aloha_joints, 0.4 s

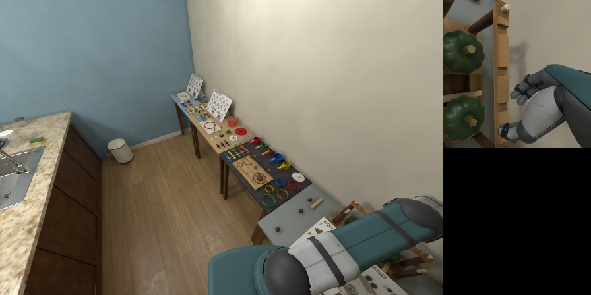R joints 77 68 57 27 -59, 206 -708 255, -48 -21 -85, 81 -47 -34, 44, tips 15 18 124, 24 76 126, 6 76 125. Torso joints 936. Base. Camera 23 166 1033, 73 -6 -68, -8 -100 0
[1.339, 1.191, 0.989, 0.478, -1.029, 0.46, 0.015, 0.018, 0.124, 0.024, 0.076, 0.126, 0.006, 0.076, 0.125, 0.936, 0.000, 0.000, 0.000]

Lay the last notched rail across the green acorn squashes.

[1.351, 1.204, 0.958, 0.571, -1.329, 0.52, 0.015, 0.014, 0.124, 0.024, 0.079, 0.125, 0.006, 0.079, 0.125, 0.936, 0.000, 0.000, 0.000]
